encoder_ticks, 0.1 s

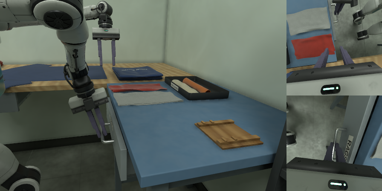R joints 97 17 -126 105 -111 58 13, 457 -80 721, 28 -3 -96, 95 -10 28, 12. L joints 98 39 -89 76 -73 90 -59, 542 192 946, -3 -25 -97, -99 13 0, 49. Torso joints 291. Base. Camera 354 -734 1087, 36 88 -31, 93 -37 3
3154,2238,610,3243,780,2705,2201,12,3166,2492,1041,2911,1221,3075,1374,49,291,0,0,2048

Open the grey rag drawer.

3154,2242,612,3254,788,2707,2201,0,3166,2493,1040,2912,1221,3074,1374,49,291,0,0,2048
